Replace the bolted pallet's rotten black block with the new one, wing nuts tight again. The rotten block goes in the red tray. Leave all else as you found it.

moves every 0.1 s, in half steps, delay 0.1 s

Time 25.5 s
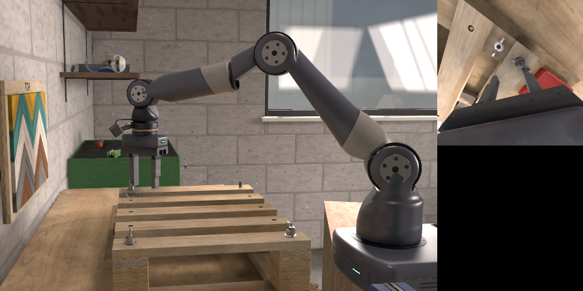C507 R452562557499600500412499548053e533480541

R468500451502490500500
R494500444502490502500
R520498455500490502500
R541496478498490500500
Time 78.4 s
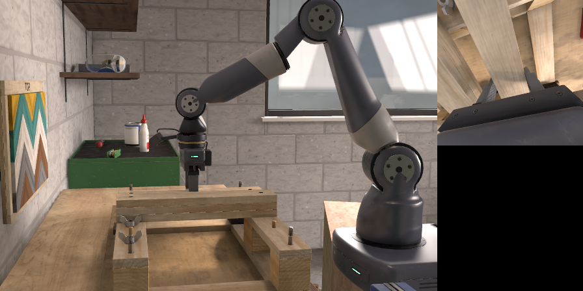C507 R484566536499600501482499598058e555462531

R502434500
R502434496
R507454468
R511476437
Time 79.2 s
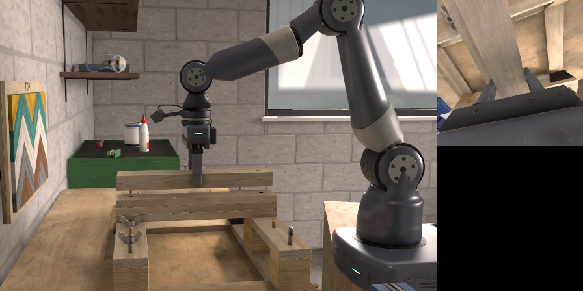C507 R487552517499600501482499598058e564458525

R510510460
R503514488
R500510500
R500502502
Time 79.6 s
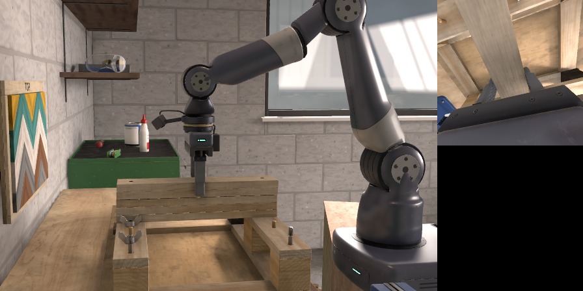C507 R489555509499600500483499598058e564458522

hold
hold
R500502502500500500511
hold
hold
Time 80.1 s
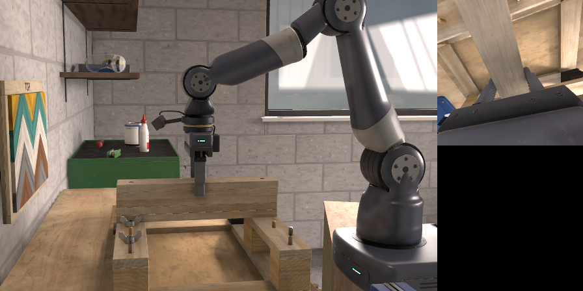C507 R489555509499600501483499598063e564459522

hold
R502516502
R502548502
R502562500
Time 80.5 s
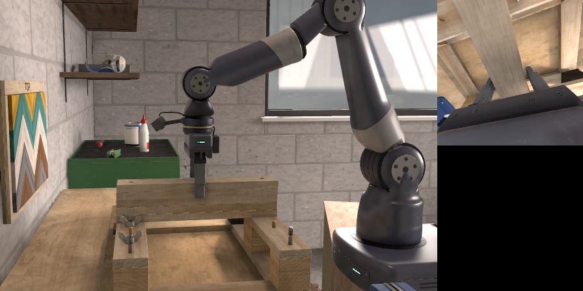C507 R489557510499600501483499598069e563459522

R500546500
R502524502
R502508502
hold
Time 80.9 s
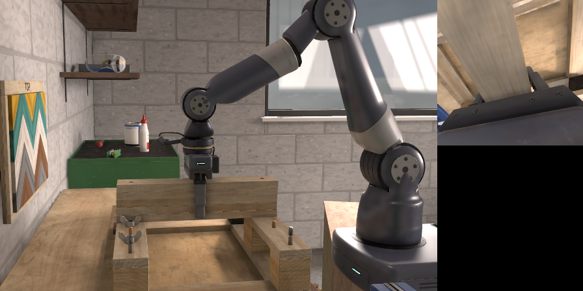C507 R488567510499600501483499598069e558461521

hold
R500498500500500500476
hold
hold
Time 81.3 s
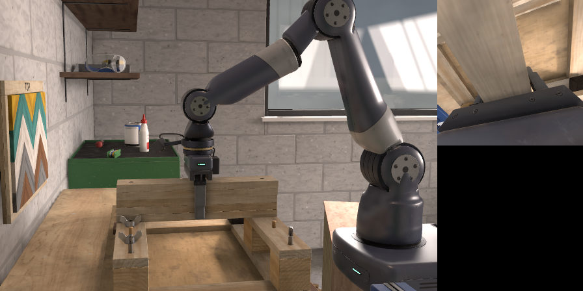C507 R488567509499600501483499598062e558461521

hold
hold
R502494502
R502470502
R502444502
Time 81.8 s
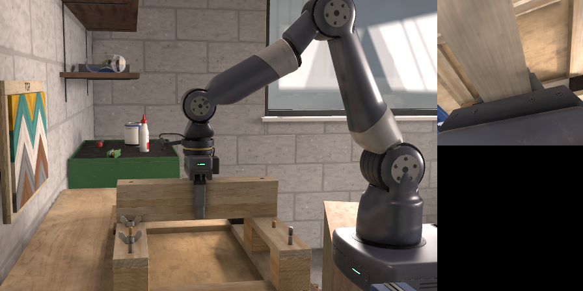C507 R489567510499600501483499598058e558461521

R502452500
R502474500
hold
hold
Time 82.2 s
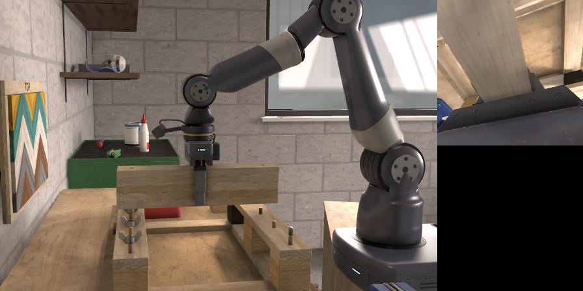C507 R489559509499600501483499598058e562459522

hold
hold
R502496502
R502496504
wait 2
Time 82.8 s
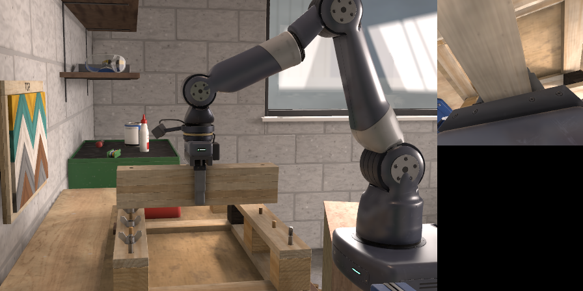C507 R489560510499600501482499598058e562459522

hold
R502494500500484500500
R500494500500468500500
R500494502500464500500
R502494502500464500500
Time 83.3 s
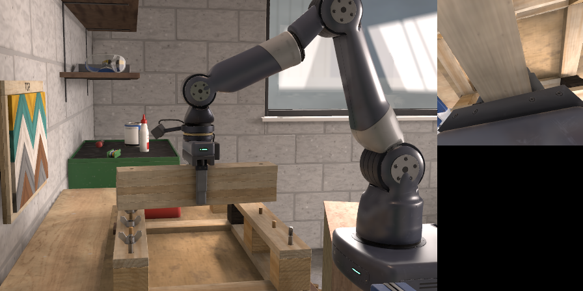C507 R489560510499600501471499596058e562459522

R502494502500464500500
R502494500500464500500
R502494500500464500500
R502494502500464500500
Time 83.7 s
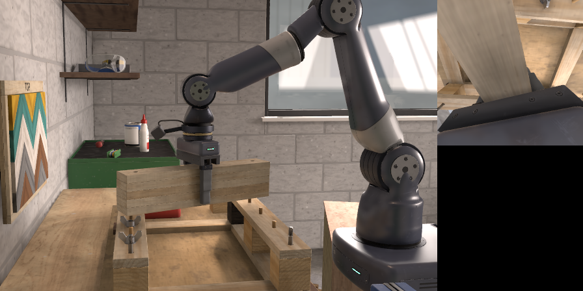C507 R488559510499600501445499584058e562459522

R502494502500464500500
R502496502500464500500
R502496500500464500500
R500494500500464500500
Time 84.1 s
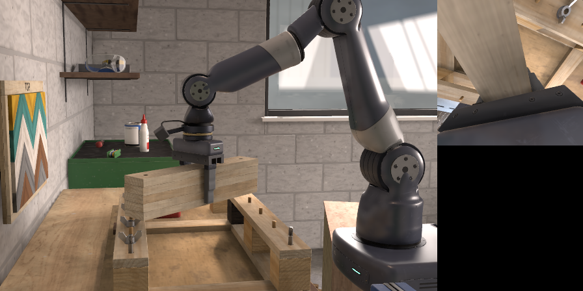C507 R489560510499600500422499562058e562459522

R500494502500464500500
R502494502500464500500
R502494502500464500500
R502494502500464500500
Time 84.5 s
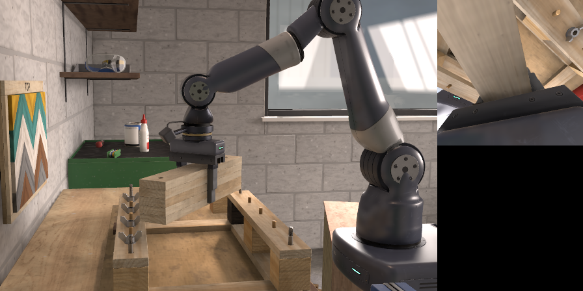C507 R488560510499600500409499541058e562459522

R502494502500464500500
R502494502500464500500
R502494500500464500500
R502494500500464500500
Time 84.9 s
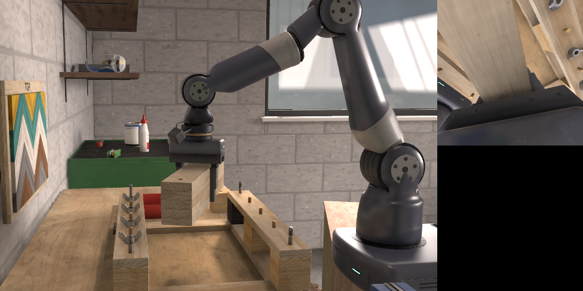C507 R488560510499600500401499514058e562459522

R502494502500464500500
R502500502500466502500
R500532502500480502500
R502566500500494500500
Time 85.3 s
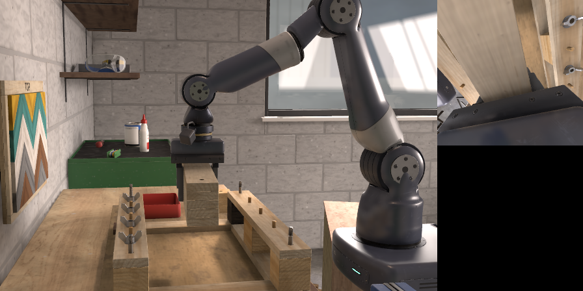C507 R488560510499600500401499486058e562459522

R502584502
R502584502
R502582502
R502578500
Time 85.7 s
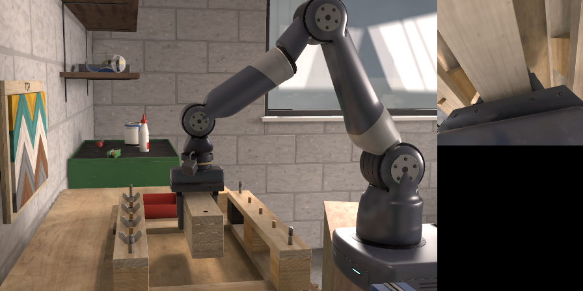C507 R488577510499600500401499483058e553464520

R502552500
R502524502
R502504502
hold
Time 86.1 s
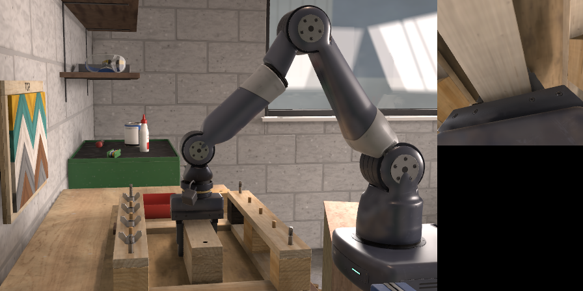C507 R488590510499600500401499483058e545469519

hold
R504504502500498500514
hold
R502500502
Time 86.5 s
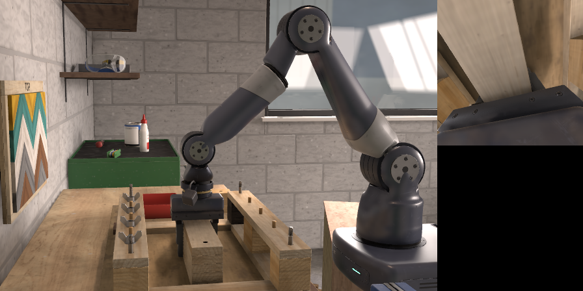C507 R488591510499600500402499482068e545469519

hold
R500484502
R500458500
R502438500
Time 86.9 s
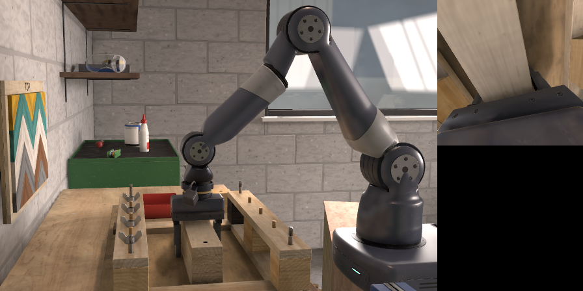C507 R488588510499600500402499482072e547468520

R502434502
R502434502
R502436502
R500436500
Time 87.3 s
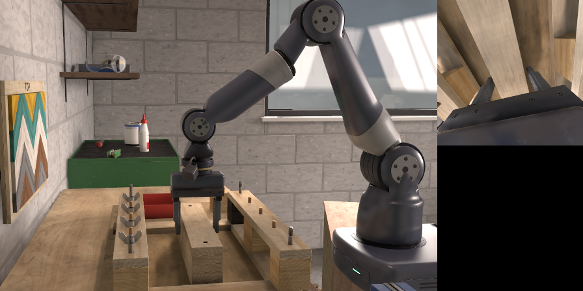C507 R488576510499600500402499482072e553464521

R500436500
R518446503
R548466510
R575484515
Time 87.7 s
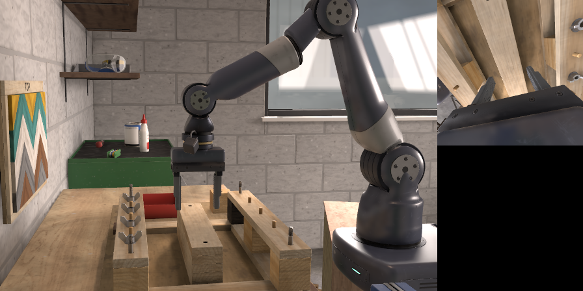C507 R489563510499600500402499482072e561460522

R587494516
R589498514
R589500514502500500500
R585502514
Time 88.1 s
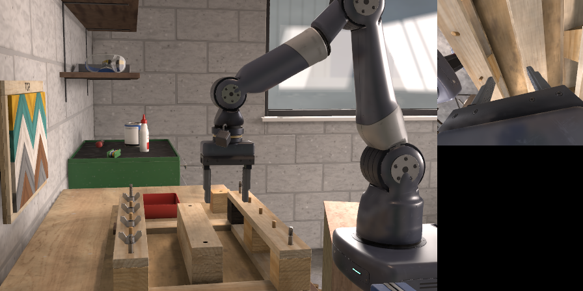C507 R507561513499600500402499482072e576454524

R577504515
R557518512
R526542507
R504550502
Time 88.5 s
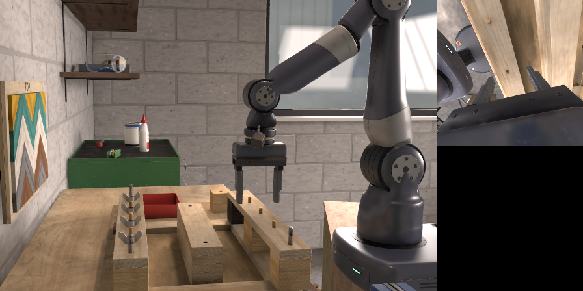C507 R523563516498600501402499482072e589452526

R500538500
R500520500
hold
hold
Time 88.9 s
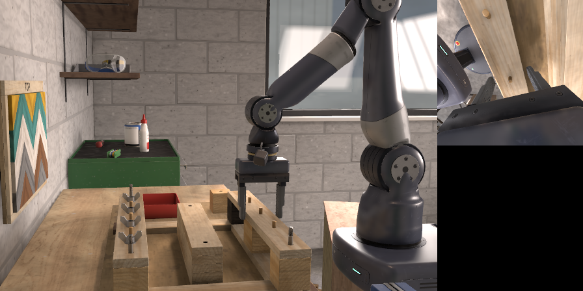C507 R523571516499600501402499482072e583453525

hold
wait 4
R500500500500500500473
hold
hold
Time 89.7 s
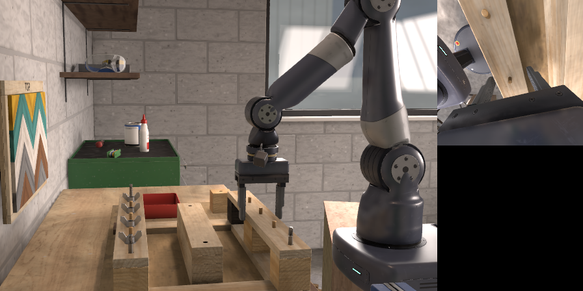C507 R523571516499600501402499482067e583453525

hold
hold
R500494502
R500472502
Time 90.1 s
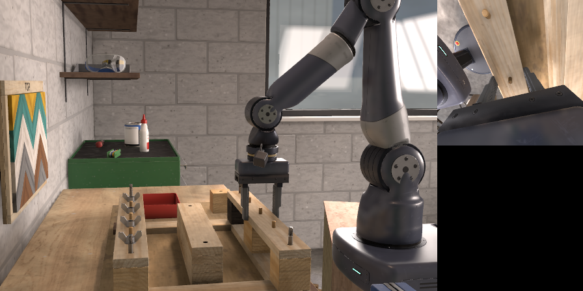C507 R523571516499600501402499482057e583453525

R500452502
R500462500
R500484500
hold
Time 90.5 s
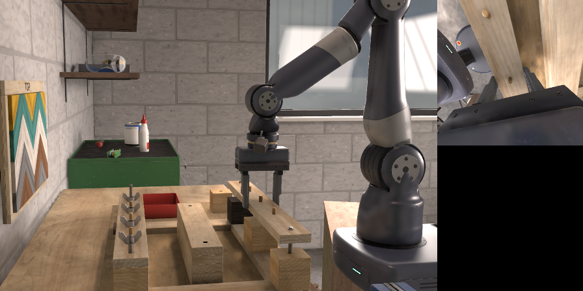C507 R523564516499600501402499482057e588452526

hold
R500482502
R502464502
R502454500
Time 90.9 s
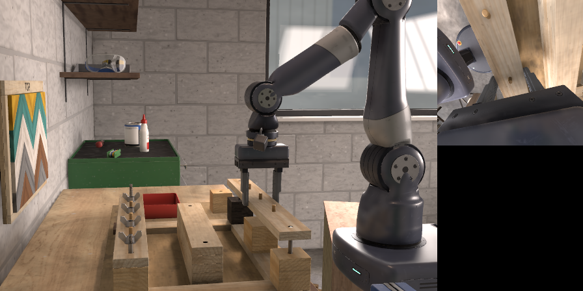C507 R523562516499600501402499482057e589452526

R494460500
R460472494
R423488487
R401496484
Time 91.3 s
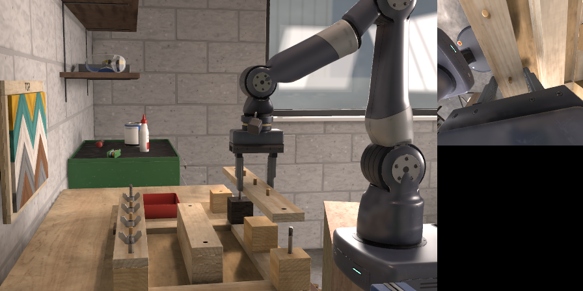C507 R517555515499600501402499482057e591452526

R395502484
R399512484
R409528486
R435554489498500502500
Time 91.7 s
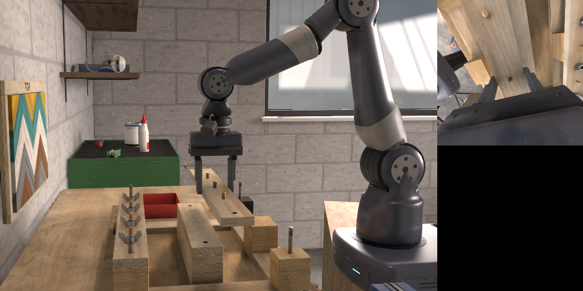C507 R495557511500600501402500482057e571456523

R466568493
R488550499
R498522500
R502512502
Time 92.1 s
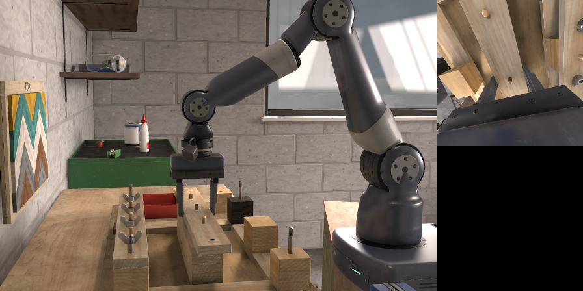C507 R488568510499600500402499482057e557462521

R504514502
hold
hold
hold
R502502500500500500515
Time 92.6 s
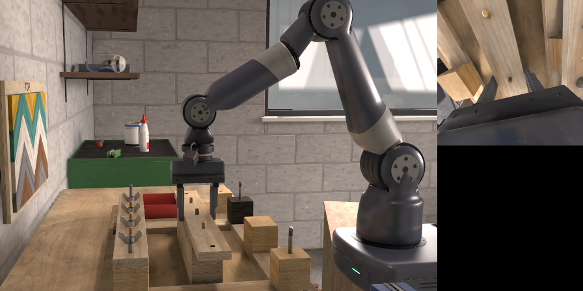C507 R488570510499600501402499482057e557462521

hold
hold
R500498502
R500488502
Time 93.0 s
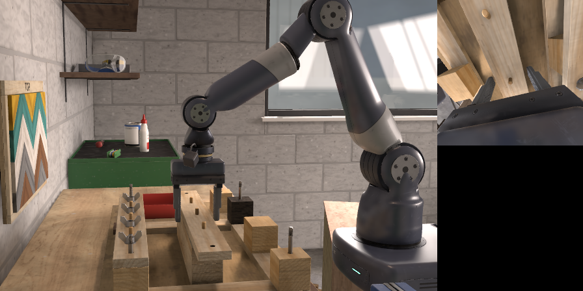C507 R488571510499600501402499482072e556462521

R500470502
R502456502
R502452502
R509456518
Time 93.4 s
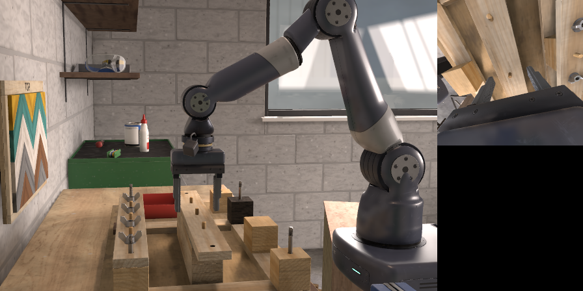C507 R488564510499600501402499482072e559461521

R522462547
R533472575
R540486590
R544496596
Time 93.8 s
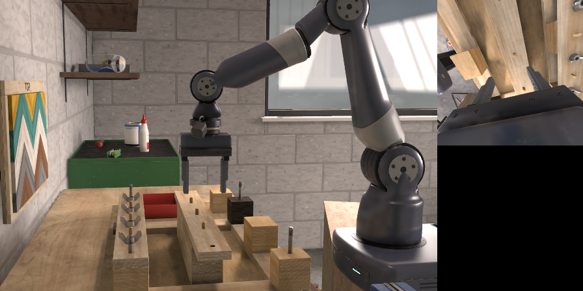C507 R493557521499600500402499482072e567457525

R544500596
R544500596
R542500594
R542500594
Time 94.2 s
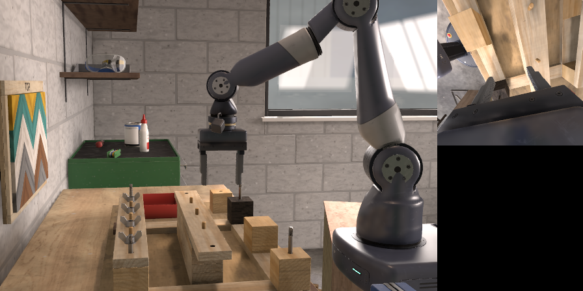C507 R502557542498600500402499482072e574455531

R542498596
R540500592
R538504586
R527518561
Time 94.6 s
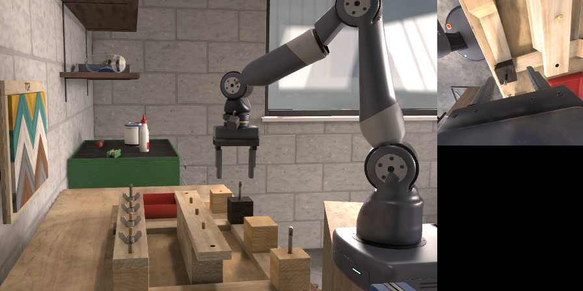C507 R512557564498600500402498482072e579454536

R513538529
R502552506
R500556500
R500554498
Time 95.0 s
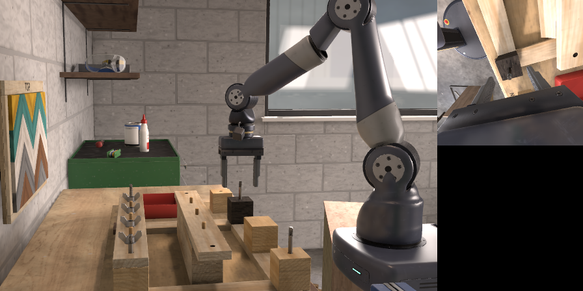C507 R514566568499600501402499482072e576455539

R500554498
R500548500
R502534500
R502518500
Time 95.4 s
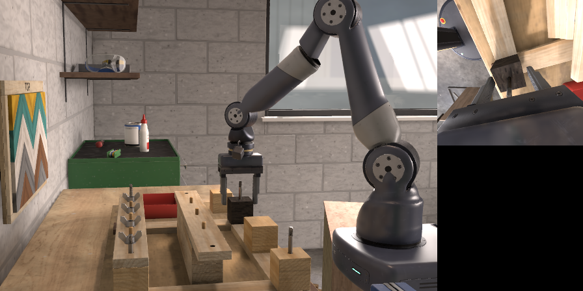C507 R513577568499600501402499482072e569458542

R500506500
hold
hold
R502500500500502500472
hold
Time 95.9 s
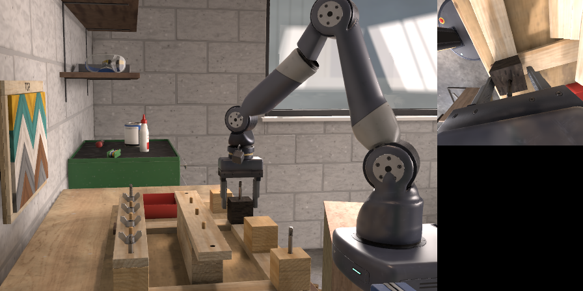C507 R513578568499600501402499482072e567458543

R500500500500500500500
hold
hold
R500494500
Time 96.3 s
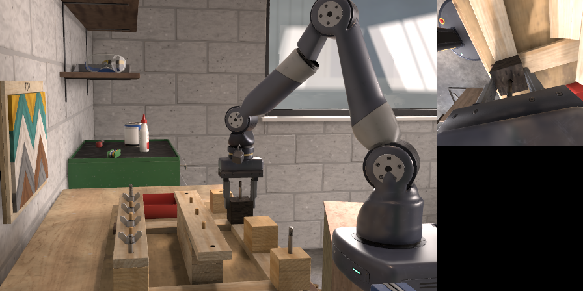C507 R514578568499600501401499483057e567459543

R500470500
R500446500
R500434500
R502430500
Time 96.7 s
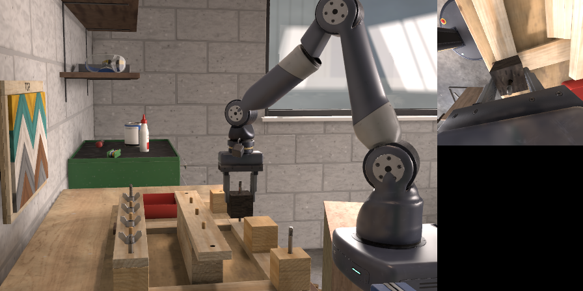C507 R514573568499600501401499483057e571457541

R502430500
R500432500
R500434500
R494438504
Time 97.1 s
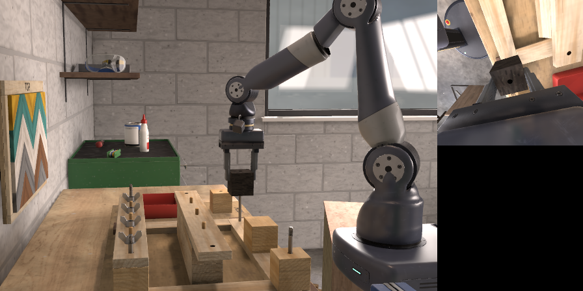C507 R514558568499600501401499483057e579454537

R463460522
R426486541
R408502554
R404502556
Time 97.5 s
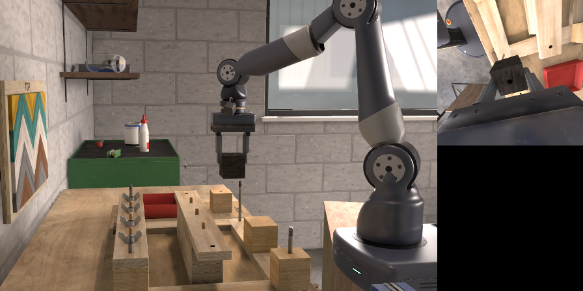C507 R503549574499600501401499483057e571457541

R402500556
R402500556
R402500556
R404500556
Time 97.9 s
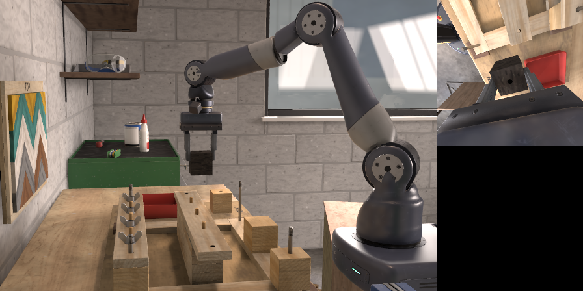C507 R484549585499600500401500483057e557464549

R404504556
R404514554
R410534552
R422554545
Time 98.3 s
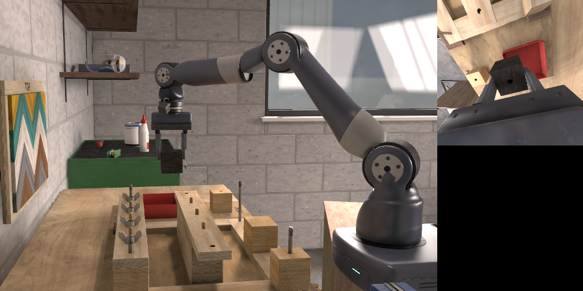C507 R463551596500600500401500483057e539481559

R445572532
R471576517
R490548506
R498514502
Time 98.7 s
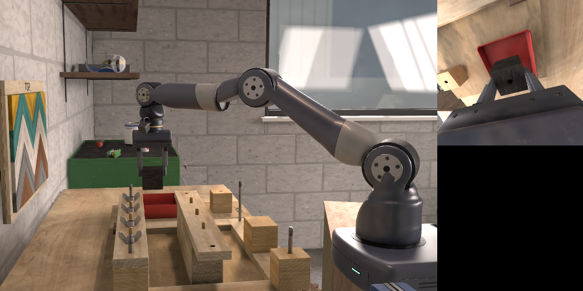C507 R451566604500600500401500483057e527501565

hold
hold
hold
hold
R504496498
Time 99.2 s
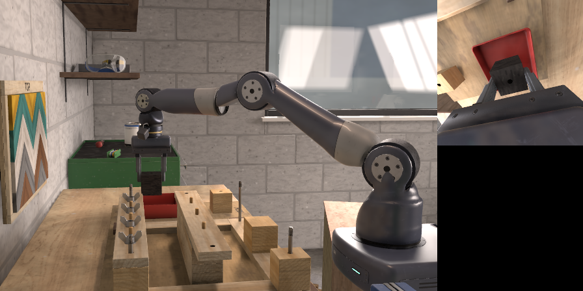C507 R450568604499600501401499483057e526502565

R504496496
R504496498
hold
hold
R502520498
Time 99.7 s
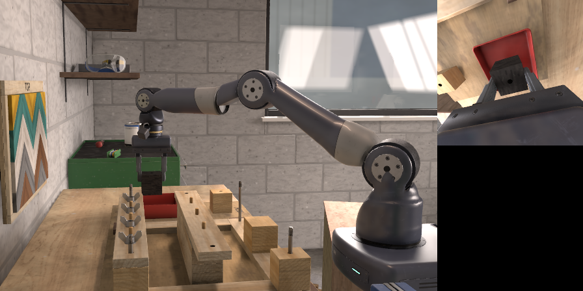C507 R451568604499600501401499483057e527501565

R502542498
R502552498
R502546500
R502534500
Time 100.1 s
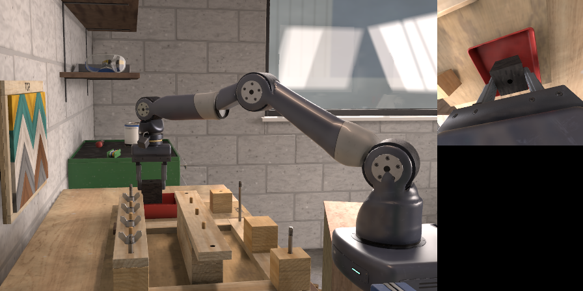C507 R451575603499600501401499483057e526503565

R502520500
R502508500
hold
hold
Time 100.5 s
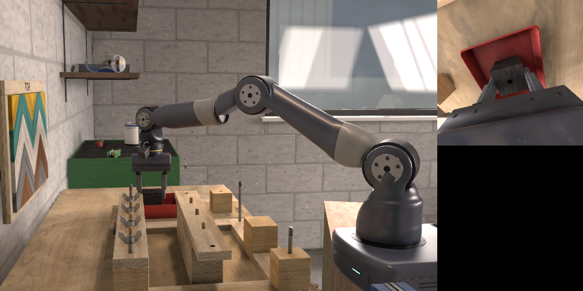C507 R451581604499600501401499483057e525504566

hold
R502498498500500500528
hold
hold
hold
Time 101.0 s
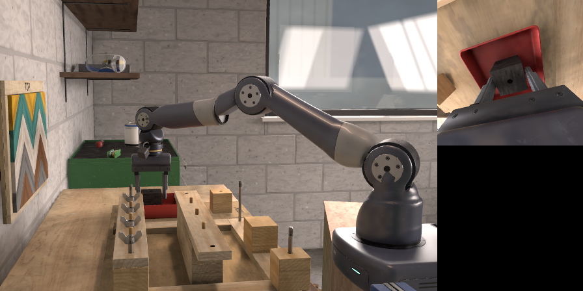C507 R450581604499600501401499483069e525505566

hold
hold
R504488500
R504468500
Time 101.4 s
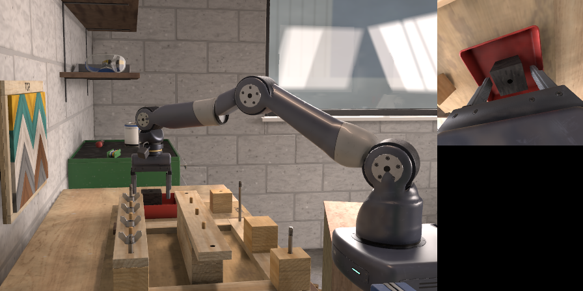C507 R450581603499600501401499483085e525505566

R502454500
R502452500
R522458501
R556470506
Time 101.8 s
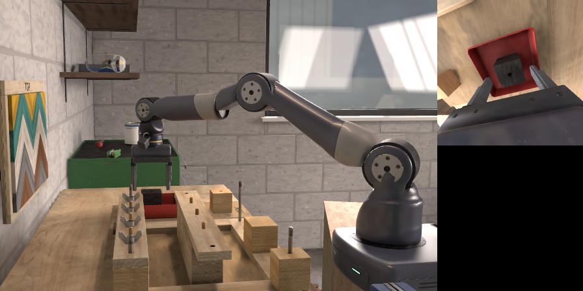C507 R451572604499600501402499483085e527500565

R586484508
R598492508
R600496508
R600498508
